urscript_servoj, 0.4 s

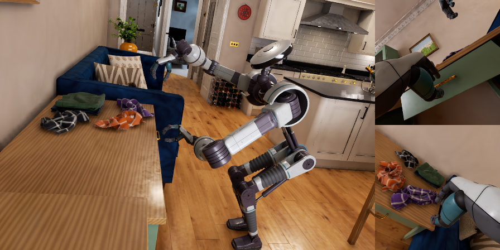R joints 129 66 -71 115 69 -80 48, 750 -312 1049, 9 1 -100, 100 1 9, 45, tips 21 25 153, 30 91 155, 6 91 154. L joints 96 22 -110 111 -52 -105 103, 690 -77 732, 94 1 -35, -35 -1 -94, 36, tips 21 -30 153, 30 -86 154, 6 -87 154. Torso joints 281. Base. Camera 911 1529 1436, -20 -91 -35, -98 15 15
servoj([2.2479, 1.1508, -1.2402, 2.0011, 1.2049, -1.3990, 0.8324]) # right
rq_move(158) # right
set_thumb([0.021, 0.025, 0.153]) # right
set_index([0.030, 0.091, 0.155]) # right
set_middle([0.006, 0.091, 0.154]) # right
servoj([1.6733, 0.3757, -1.9264, 1.9307, -0.9114, -1.8312, 1.8023]) # left
rq_move(178) # left
set_thumb([0.021, -0.030, 0.153]) # left
set_index([0.030, -0.086, 0.154]) # left
set_middle([0.006, -0.087, 0.154]) # left
set_torso([0.281])
set_base([0.000, 0.000, 0.0000])

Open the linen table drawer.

set_thumb([0.021, 0.026, 0.153]) # right
set_index([0.029, 0.092, 0.155]) # right
servoj([1.6073, 0.4000, -1.8099, 1.8686, -0.9495, -1.7023, 1.7931]) # left
rq_move(177) # left
set_thumb([0.022, -0.029, 0.153]) # left
